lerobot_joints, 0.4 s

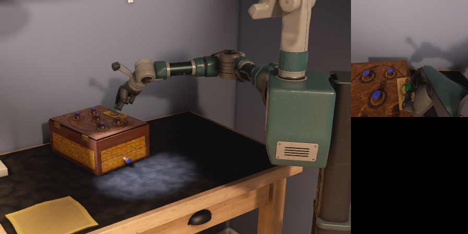R joints 86 63 -88 85 -133 68 -72, 670 -422 168, 41 16 -90, 38 -93 1, 11, tips 17 27 106, 18 64 108, 6 44 67, -10 42 59, -22 41 54. Torso joints 743. Camera 148 1267 759, 16 -93 -34, -99 -17 0
{"j1.pos": 86.2, "j2.pos": 63.0, "j3.pos": -88.4, "j4.pos": 85.1, "j5.pos": -132.6, "j6.pos": 68.2, "j7.pos": -72.4, "grip.pos": 12, "thumb_x.pos": 17.4, "thumb_y.pos": 27.5, "thumb_z.pos": 106.5, "index_x.pos": 17.6, "index_y.pos": 63.9, "index_z.pos": 107.9, "middle_x.pos": 6.4, "middle_y.pos": 43.6, "middle_z.pos": 66.8, "ring_x.pos": -10.3, "ring_y.pos": 41.6, "ring_z.pos": 59.0, "little_x.pos": -21.5, "little_y.pos": 40.8, "little_z.pos": 53.7, "t1.pos": 742.9}

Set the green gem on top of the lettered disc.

{"j1.pos": 85.5, "j2.pos": 62.4, "j3.pos": -88.6, "j4.pos": 84.4, "j5.pos": -133.3, "j6.pos": 67.4, "j7.pos": -71.6, "grip.pos": 8, "thumb_x.pos": 16.9, "thumb_y.pos": 28.3, "thumb_z.pos": 105.5, "index_x.pos": 17.9, "index_y.pos": 60.3, "index_z.pos": 106.4, "middle_x.pos": 6.4, "middle_y.pos": 43.6, "middle_z.pos": 67.3, "ring_x.pos": -10.0, "ring_y.pos": 41.6, "ring_z.pos": 59.2, "little_x.pos": -21.0, "little_y.pos": 40.8, "little_z.pos": 53.8, "t1.pos": 742.9}
